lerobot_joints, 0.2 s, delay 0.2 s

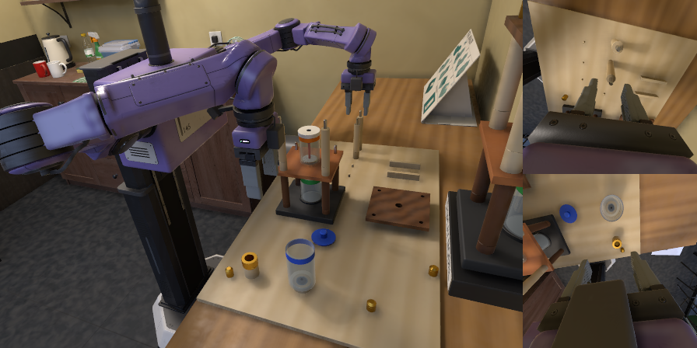R joints 136 61 60 112 -28 -115 83, 446 -269 265, 0 0 -100, 0 -100 0, 70. L joints 107 56 79 96 -44 -111 -14, 527 281 185, 0 0 -100, 100 1 0, 42. Torso joints 716. Base. Camera 696 -769 627, -38 76 -53, 92 39 -10
{"right_j1.pos": 136.4, "right_j2.pos": 61.3, "right_j3.pos": 60.4, "right_j4.pos": 111.7, "right_j5.pos": -28.3, "right_j6.pos": -114.7, "right_j7.pos": 83.4, "right_grip.pos": 75, "left_j1.pos": 106.8, "left_j2.pos": 56.2, "left_j3.pos": 78.6, "left_j4.pos": 96.2, "left_j5.pos": -44.3, "left_j6.pos": -111.5, "left_j7.pos": -13.8, "left_grip.pos": 45, "t1.pos": 716.2, "forward.pos": 0.0, "left.pos": 0.0, "turn_left.pos": 0.0}

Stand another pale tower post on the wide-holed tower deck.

{"right_j1.pos": 136.3, "right_j2.pos": 61.2, "right_j3.pos": 60.4, "right_j4.pos": 111.6, "right_j5.pos": -28.3, "right_j6.pos": -114.7, "right_j7.pos": 83.4, "right_grip.pos": 75, "left_j1.pos": 102.4, "left_j2.pos": 56.4, "left_j3.pos": 77.4, "left_j4.pos": 96.6, "left_j5.pos": -50.4, "left_j6.pos": -105.1, "left_j7.pos": -17.5, "left_grip.pos": 45, "t1.pos": 716.2, "forward.pos": 0.0, "left.pos": 0.0, "turn_left.pos": 0.0}
